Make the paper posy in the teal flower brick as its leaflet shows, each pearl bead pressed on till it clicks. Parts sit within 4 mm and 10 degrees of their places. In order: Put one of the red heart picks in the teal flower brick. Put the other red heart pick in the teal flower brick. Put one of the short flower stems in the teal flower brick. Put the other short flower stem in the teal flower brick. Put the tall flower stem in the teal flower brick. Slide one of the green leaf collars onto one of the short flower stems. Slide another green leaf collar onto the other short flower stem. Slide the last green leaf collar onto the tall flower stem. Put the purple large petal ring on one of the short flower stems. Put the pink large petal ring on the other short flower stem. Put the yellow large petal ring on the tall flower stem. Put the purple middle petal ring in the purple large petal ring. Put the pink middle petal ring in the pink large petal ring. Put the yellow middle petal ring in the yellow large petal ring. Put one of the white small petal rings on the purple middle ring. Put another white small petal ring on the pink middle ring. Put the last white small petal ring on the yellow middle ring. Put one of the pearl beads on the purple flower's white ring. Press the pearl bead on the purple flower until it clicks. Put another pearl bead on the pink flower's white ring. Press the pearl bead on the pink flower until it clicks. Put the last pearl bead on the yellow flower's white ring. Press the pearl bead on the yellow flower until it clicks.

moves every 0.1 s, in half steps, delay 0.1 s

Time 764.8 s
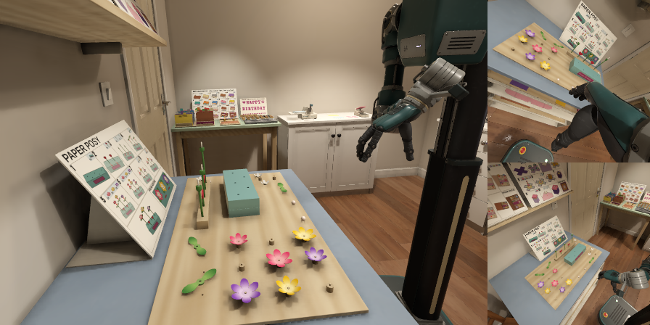C519 R591554414499600500400499507096t515488623i521606624m504606625r487607622l472604602e628543486

hold
Rm500498500
Ri498500500m500481499r500489501l500498501
Ri496500500m500456485r500458494l502476507
Ri495500500m502446462r502437467l506446496
Rm502460457r503451448l507440468
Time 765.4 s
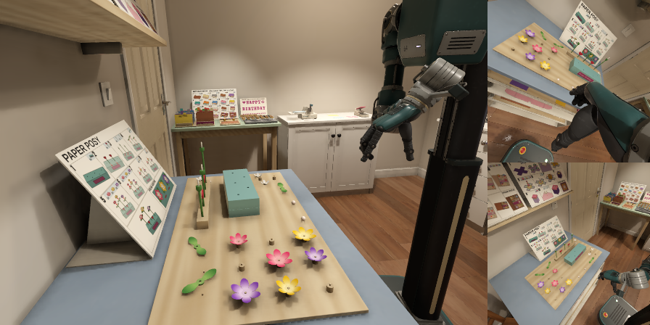C519 R591554414499600500400499506085t515488623i518605624m504571617r487575620l473588608e628543486

Ri498500500m502484470l505463455
Rl501490466
Rm500499494l500500486
Rm500500496r500500495l500501494
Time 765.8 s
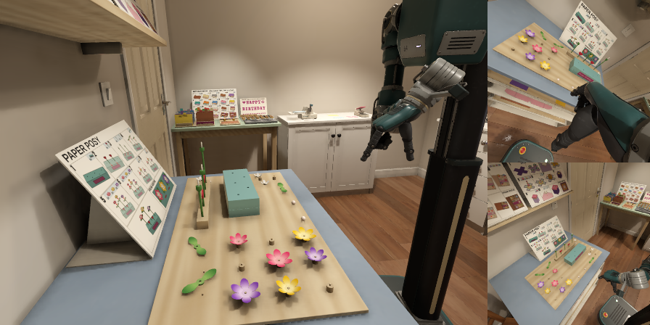C519 R591554414499600500400499506072t515488623i515605624m506544577r490540571l478538563e628543486

Rm500500497
R495504501502498501500r500500498
R485508505504496500500r500500499e481500508
R473514510507494500500e468498511
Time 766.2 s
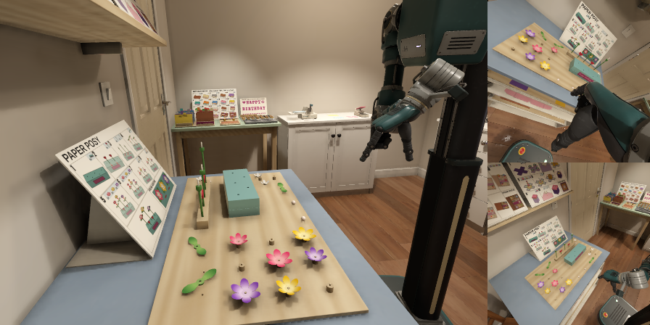C519 R589554414499600501400499505072t515488623i515606624m506544575r490540567l479539560e626543487

R461518514509492501500e457496516
R449520518513490501500e448492520
R436520525516490500500e437488523
R424520529516490500500e427482528
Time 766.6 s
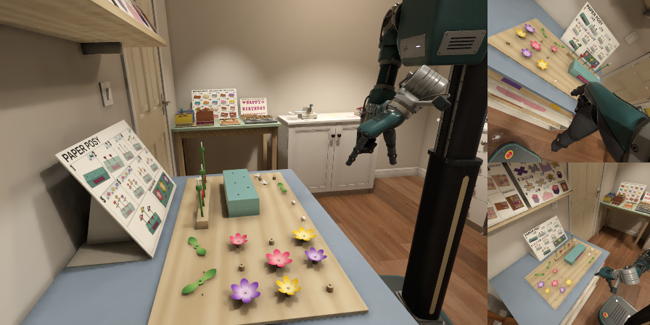C519 R579558418498599511400499498072t515488623i515606624m506544575r490540566l479539560e615541491

R413516536519488500500e419476533
R399510544519490500500e413468536
R389500552520492498500e406460539
R382486557518494497500e405450541
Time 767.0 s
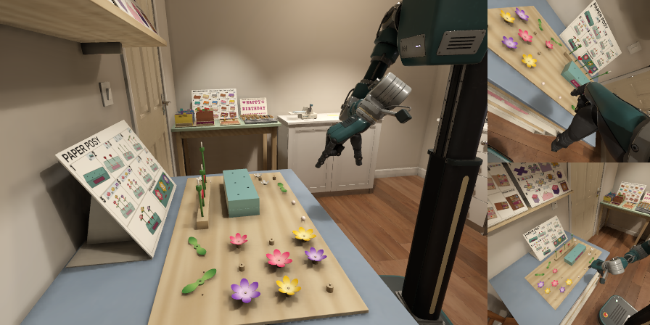C519 R560561426498597523400500492072t515488623i515606624m506544575r490540566l479539560e602537496

R374472562517494499500e406440544
R371456567515496498500e408428545
R371440571512500496500e409418546
R372422572509502496500e417410545
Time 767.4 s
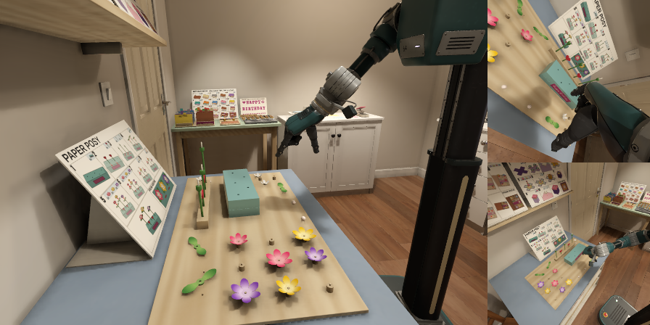C519 R530552443500593536401504489072t515488623i515606624m506544575r490540566l479539560e577520507

R378406571505502499500e425404543
R389390568501502498500e434398544
R399380567498504499500e445396541
R411370563496504500500e454396538
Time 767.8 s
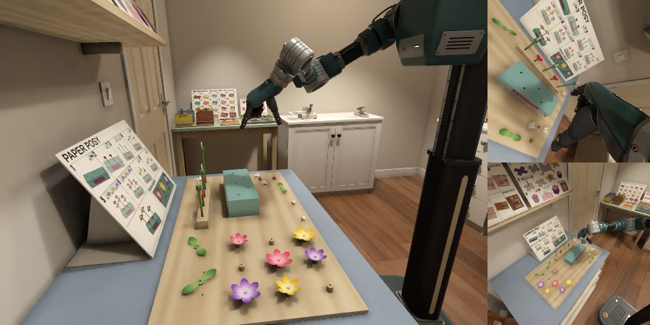C519 R505530458502593537401506491072t515488623i515606624m506544575r490540566l479539560e563499517

R424366557493502500500e464398537
R438366549489500503500e471400532
R450368544488500504500e481406531
R463374538488500504500e489418526
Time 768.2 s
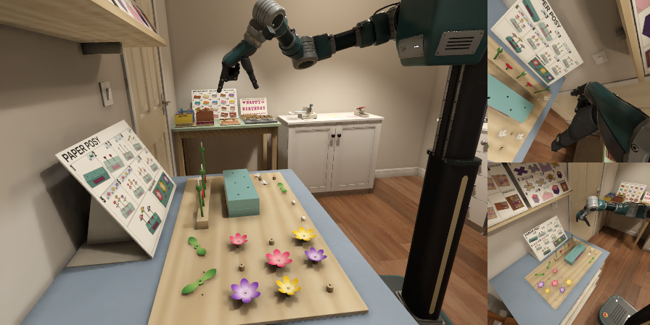C519 R491502469502595531400505491072t515488623i515606624m506544575r490540566l479539560e557478524

R473384530489500503500e495428520
R483400525491500504500e497434517
R489414519491500504500e501444517
R493432515491498504500
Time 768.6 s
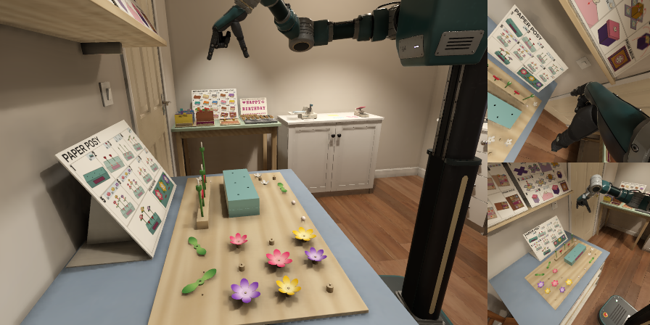C519 R486480475500597524400502491072t515488623i515606624m506544575r490540566l479539560e556463528

R497452510
R501474503
R501490498499500502500
R502498497
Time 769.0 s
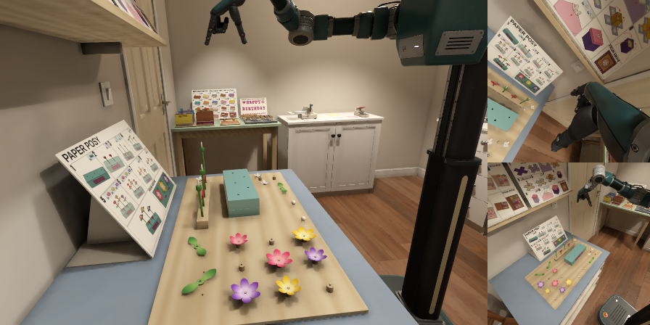C519 R485474476498598521400500490072t515488623i515606624m506544575r490540566l479539560e557460529

hold
hold
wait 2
R506498494
hold
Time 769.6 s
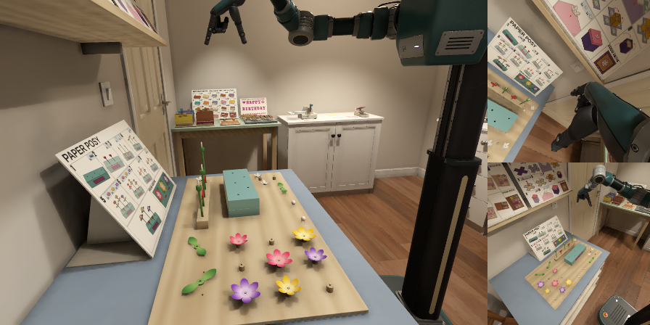C519 R485474476498598520400500490072t515488623i515606624m506544575r490540566l479539560e557460529

hold
hold
R502502497
R502508497
R504518498e499512502
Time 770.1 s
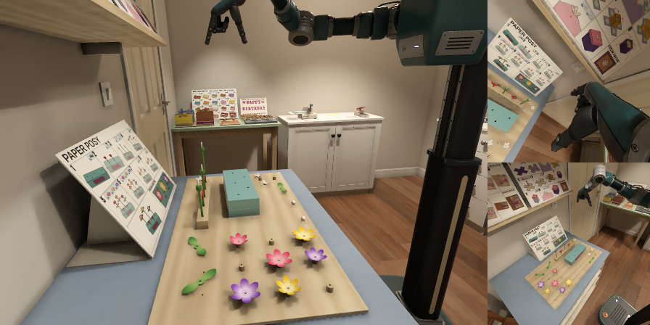C519 R485474476498598520400500490072t515488623i515606624m506544575r490540566l479539560e557461529

R504528498e499522502
R504538498e499534502
R501540498e500538500
R501536498e498538499
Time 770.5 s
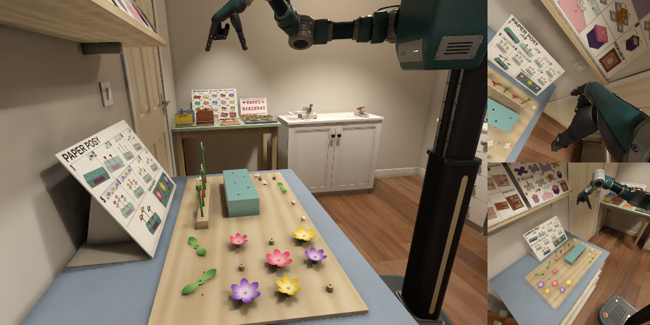C519 R485481476498598520400500490072t515488623i515606624m506544575r490540566l479539560e557467530

R504534498e500538496
R504538498e498540499
R504540498e498540499
R502538497e499538497
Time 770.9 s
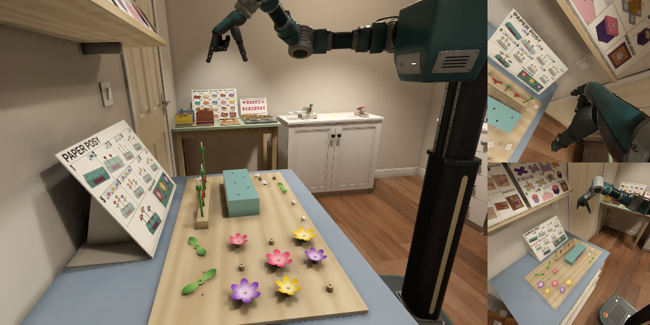C519 R485489476498598520400500490072t515488623i515606624m506544575r490540566l479539560e557475530

R502534497e499536497
R502532497e499534497
R504530498e498534499
R504536498e500538500
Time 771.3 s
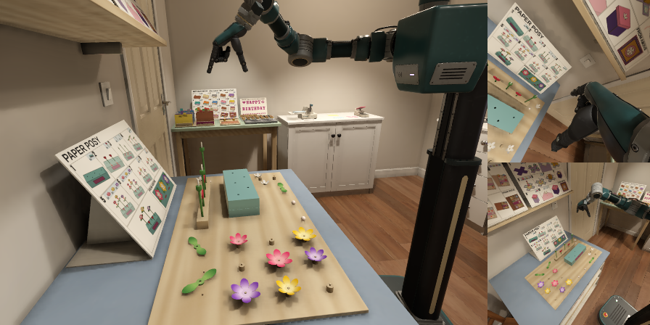C519 R485497476498598520400500490072t515488623i515606624m506544575r490540566l479539560e557483530

R503538499e498540499
R501538498e499540497
R501536498e498538496
R502536497e499538497
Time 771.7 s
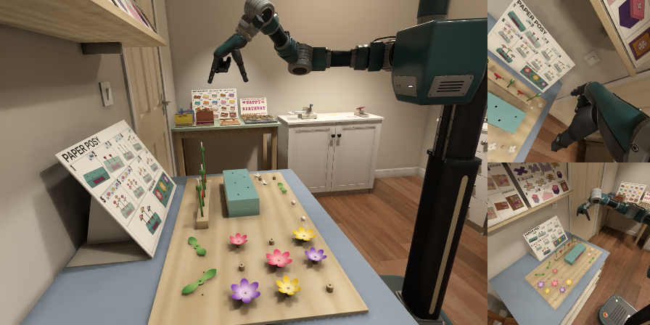C519 R485504476498598520400500490072t515488623i515606624m506544575r490540566l479539560e557489530

R504536498e498538499
R504536498e499538497
R504534498e498536499
R502536497e498536499
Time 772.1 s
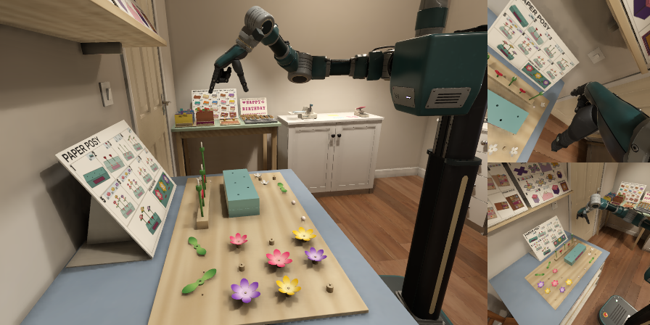C519 R485513476498598520400500490072t515488623i515606624m506544575r490540566l479539560e557499530

R502538497e499538497
R501536498e498538499
R504534498e499536497
R504532498e498534499
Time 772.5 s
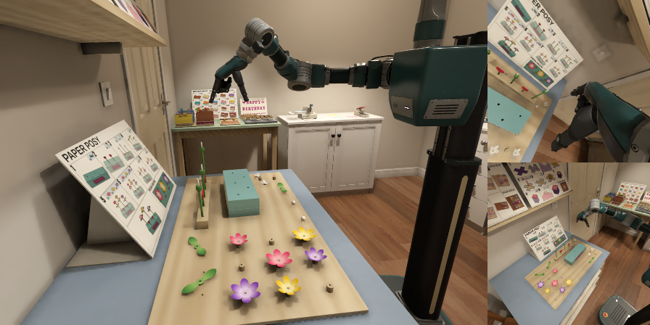C519 R485521476498598520400500490072t515488623i515606624m506544575r490540566l479539560e557507530

R504534498e498536499
R501536498e499538497
R501534498e498538499
R502532497e499534497
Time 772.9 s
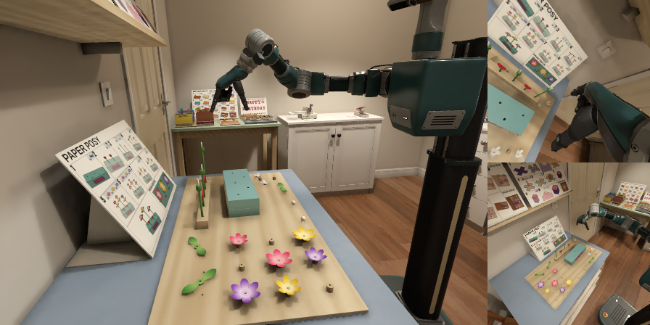C519 R485528476498598520400500490072t515488623i515606624m506544575r490540566l479539560e557514530

R504528498e498532499
R504520498e500524496
R501510498e499514497
hold
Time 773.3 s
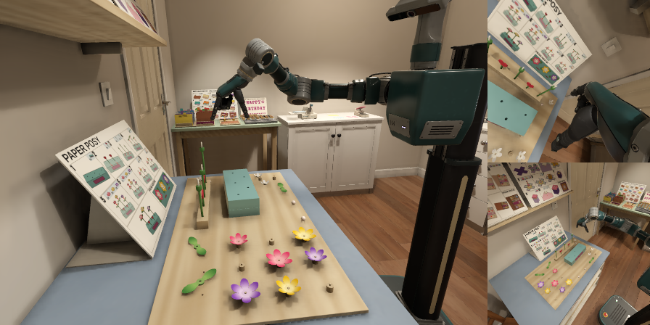C519 R486534476498598520400500490072t515488623i515606624m506544575r490540566l479539560e557520530

hold
hold
hold
hold
B501505500
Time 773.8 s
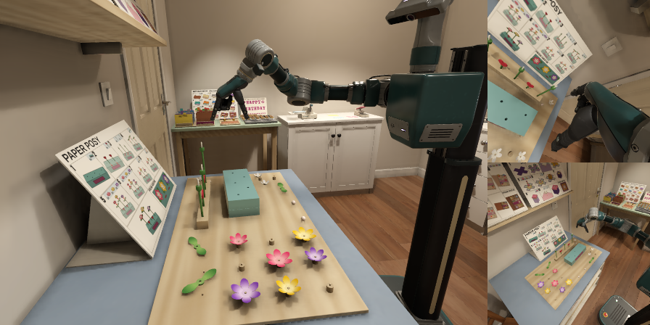C519 R485534476498598520400500490072t515488623i515606624m506544575r490540566l479539560e557519530

B504515500
B508529500
B512542500
R501500491 B515552500
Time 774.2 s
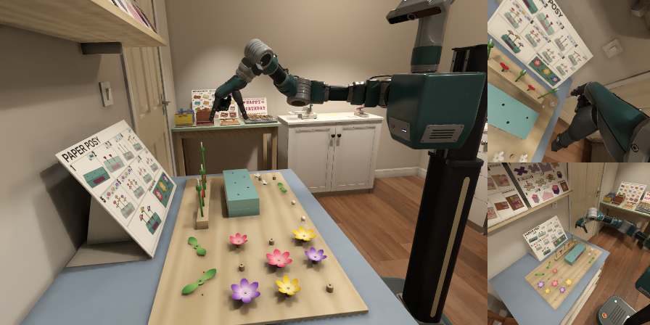C519 R484533471498598520400500490072t515488623i515606624m506544575r490540566l479539560e555519524

B517558500
B518560500
B517559500
B515555500
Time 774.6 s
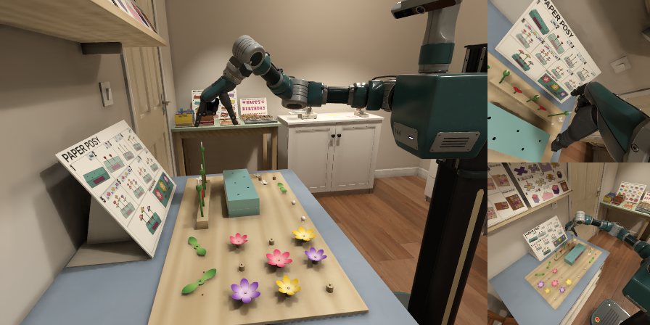C519 R475534447498598521400500490072t515488623i515606624m506544575r490540566l479539560e546519501

B513547500
B511536500
B507524500
hold
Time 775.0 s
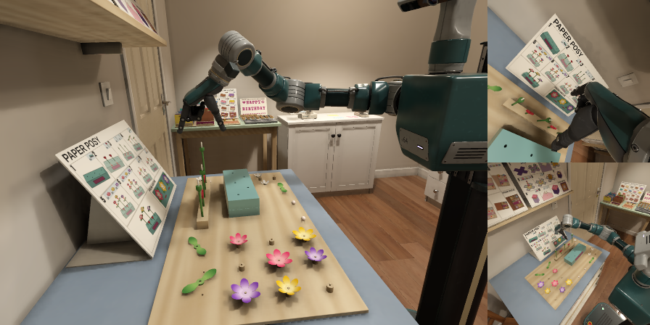C519 R467534425498598521400500490072t515488623i515606624m506544575r490540566l479539560e538519479

hold
hold
hold
hold
